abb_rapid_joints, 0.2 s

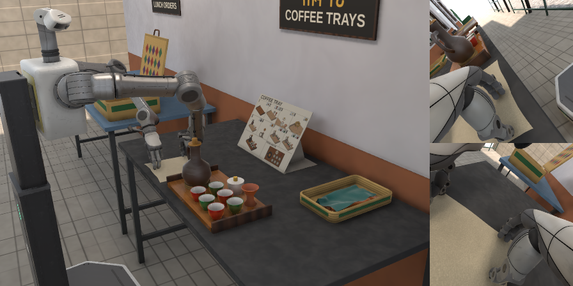R joints 83 32 -127 81 12 13 70, 617 -7 16, 1 1 -100, 13 99 1, 61, tips 12 13 133, 26 90 136, 7 90 135, -11 43 71. L joints 72 42 -109 97 -70 18 128, 443 18 16, 0 0 -100, 12 99 0, 62, tips 12 -12 134, 26 -91 135, 7 -89 135, -11 -44 71. Torso joints 783. Base. Camera -309 -1731 828, 50 79 -36, 84 -55 -4
T_ROB_R: MoveAbsJ [83.1,31.6,-126.8,80.7,11.5,12.5,70.1], vmax, fine, tool0;
T_ROB_R: g_MoveTo 61.2;
T_ROB_R: Set_thumb [12.4,12.5,133.4];
T_ROB_R: Set_index [25.5,89.7,135.7];
T_ROB_R: Set_middle [6.8,90.3,135.1];
T_ROB_R: Set_ring [-10.6,43.1,71.0];
T_ROB_L: MoveAbsJ [72.2,41.6,-108.9,97.3,-69.6,18.2,128.3], vmax, fine, tool0;
T_ROB_L: g_MoveTo 62.3;
T_ROB_L: Set_thumb [12.2,-11.7,134.2];
T_ROB_L: Set_index [25.8,-91.1,135.5];
T_ROB_L: Set_middle [6.7,-89.2,135.3];
T_ROB_L: Set_ring [-10.7,-43.7,71.4];
Set_torso [783.4];
Set_base [0.0,0.0,0.0];

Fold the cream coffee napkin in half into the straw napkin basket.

T_ROB_R: MoveAbsJ [83.0,31.5,-126.9,80.6,11.6,12.5,70.1], vmax, fine, tool0;
T_ROB_R: g_MoveTo 59.8;
T_ROB_R: Set_thumb [12.9,16.2,133.8];
T_ROB_R: Set_index [25.0,86.6,135.1];
T_ROB_R: Set_middle [6.8,86.8,135.1];
T_ROB_R: Set_ring [-10.6,43.0,71.0];
T_ROB_L: MoveAbsJ [72.4,41.3,-109.2,97.1,-69.8,18.3,128.6], vmax, fine, tool0;
T_ROB_L: g_MoveTo 63.0;
T_ROB_L: Set_thumb [11.8,-11.2,134.4];
T_ROB_L: Set_index [24.9,-88.1,135.5];
T_ROB_L: Set_middle [6.8,-93.8,136.2];
T_ROB_L: Set_ring [-11.5,-43.6,71.5];
Set_base [-0.1,0.1,0.0];
